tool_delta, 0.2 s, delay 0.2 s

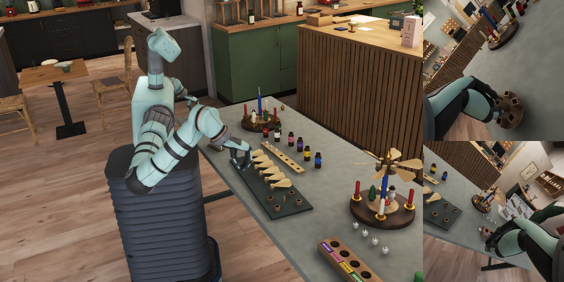R 34 617 1024, 0 100 1, 100 0 -1, 0, tips 12 36 104, 18 44 105, 3 41 105. L -189 877 2138, 0 100 0, -99 0 -15, 6, tips 13 -28 104, 18 -51 106, 4 -42 104. Base. Camera 928, -4 45 89, 100 10 0

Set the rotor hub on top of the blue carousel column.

R501501500500500500500t500504499i500498499m500499499 L518429449501499512494t502490497i499510496m500501499 B500500500
